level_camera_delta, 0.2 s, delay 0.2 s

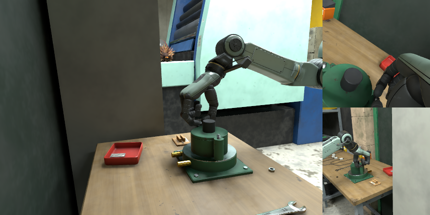R 105 199 631, 2 99 -11, -97 0 -24, 0, tips 20 41 128, 26 67 131, 8 52 85, -13 48 75. Camera 1110, -1 21 98, 100 5 0

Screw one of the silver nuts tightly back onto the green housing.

R501501501501552500500t505520490i503480487m500500493r500501495
